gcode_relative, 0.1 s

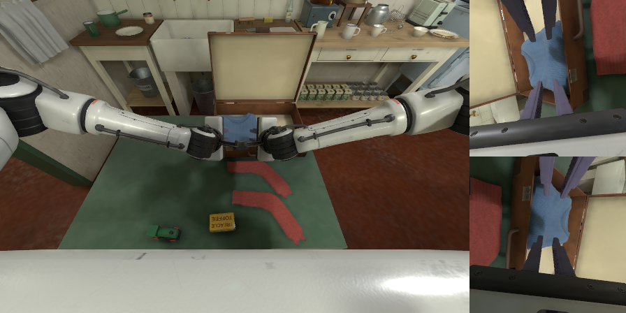R 563 -73 105, 73 15 -67, 67 -1 74, 22. L 564 37 105, 73 -16 -67, -67 1 -74, 22. Base. Head 0 55. Camera 142 0 560, 57 0 -82, 0 -100 0

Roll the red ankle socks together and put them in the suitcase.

T1 G91 G1 X-5.5 Y-2.9 Z5.4 A0.0 B1.2 C0.0 S21.7
T2 G91 G1 X-5.2 Y3.0 Z4.9 A0.0 B1.3 C-0.1 S22.2
